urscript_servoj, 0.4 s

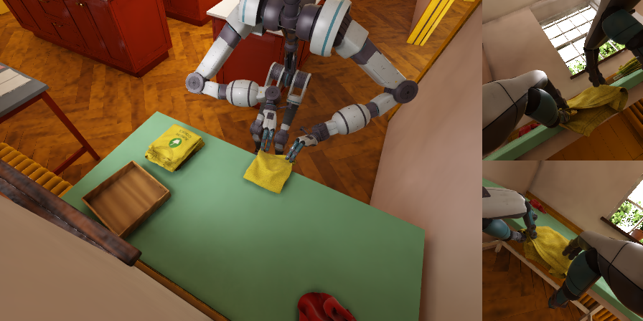R joints 65 26 -95 131 -19 -93 82, 459 114 21, 38 10 -92, 89 23 39, 105, tips 21 -5 153, 30 121 155, 6 120 155. L joints -5 60 -26 124 -96 -41 133, 495 260 22, 82 -22 -53, -51 13 -85, 0, tips 22 -45 154, 31 -65 156, 6 -65 155. Torso joints 485. Base. Camera 1233 352 974, -51 -26 -82, -48 88 2
servoj([1.1263, 0.4532, -1.6547, 2.2909, -0.3382, -1.6276, 1.4313]) # right
rq_move(31) # right
set_thumb([0.021, -0.005, 0.153]) # right
set_index([0.030, 0.121, 0.155]) # right
set_middle([0.006, 0.120, 0.155]) # right
servoj([-0.0948, 1.0471, -0.4495, 2.1702, -1.6751, -0.7128, 2.3141]) # left
rq_move(255) # left
set_thumb([0.022, -0.045, 0.154]) # left
set_index([0.031, -0.065, 0.156]) # left
set_middle([0.006, -0.065, 0.155]) # left
set_torso([0.485])
set_base([0.000, 0.000, 0.0000])

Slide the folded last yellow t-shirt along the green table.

servoj([1.1205, 0.4491, -1.6838, 2.2840, -0.4122, -1.6374, 1.4477]) # right
rq_move(0) # right
set_thumb([0.021, -0.014, 0.152]) # right
set_index([0.030, 0.130, 0.154]) # right
set_middle([0.006, 0.130, 0.155]) # right
servoj([-0.1044, 1.0411, -0.4525, 2.1690, -1.6807, -0.7242, 2.3098]) # left
rq_move(0) # left
set_thumb([0.021, 0.014, 0.151]) # left
set_index([0.030, -0.125, 0.155]) # left
set_middle([0.006, -0.128, 0.154]) # left
set_base([0.000, 0.000, 0.0001])
